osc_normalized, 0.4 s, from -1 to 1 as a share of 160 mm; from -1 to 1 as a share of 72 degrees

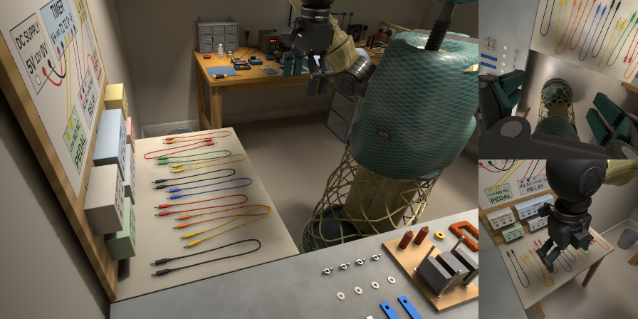R 595 -115 406, 0 1 -100, -42 -91 0, 112. Base. Camera 1171 255 676, -56 -57 -61, -73 69 3

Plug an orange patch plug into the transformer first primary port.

[0.181, -0.611, -0.231, 0.001, 0.000, -0.118, -1.00, 0.000, 0.000, 0.000]
